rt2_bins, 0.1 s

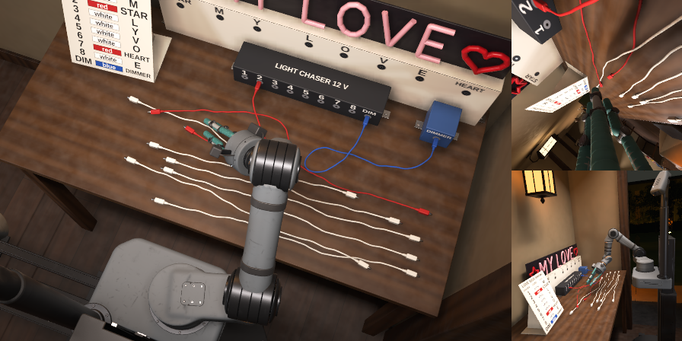R 507 121 113, 40 77 -50, -23 -45 -86, 26. Base. Camera -74 -238 1522, 34 14 -93, 35 -94 -1

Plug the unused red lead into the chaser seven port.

0 127 131 117 129 127 139 204 128 128 128
